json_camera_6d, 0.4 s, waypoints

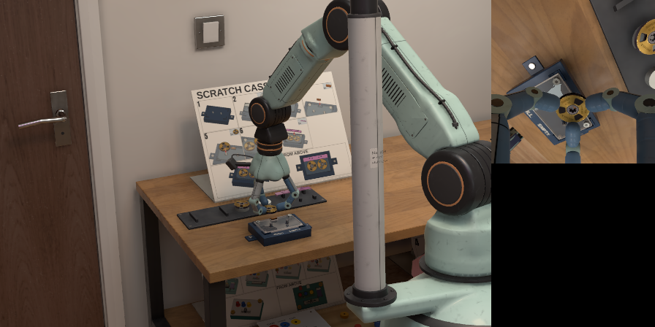R 56 110 1962, 0 93 38, 59 -31 74, 33, tips 0 -25 132, 21 12 132, -21 12 132. Camera 879, -2 -93 -37
{"arm": {"position": [0.056, 0.110, 1.962], "rotation": [-0.804, -0.224, 0.550, 0.594, -0.307, 0.744], "gripper": 0.033, "thumb": [0.000, -0.025, 0.132], "index": [0.021, 0.012, 0.132], "middle": [-0.021, 0.012, 0.132]}}

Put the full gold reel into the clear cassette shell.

{"arm": {"position": [0.059, 0.132, 1.933], "rotation": [-0.809, -0.220, 0.545, 0.587, -0.309, 0.748], "gripper": 0.018, "thumb": [0.000, -0.023, 0.131], "index": [0.018, 0.010, 0.130], "middle": [-0.018, 0.009, 0.131]}}
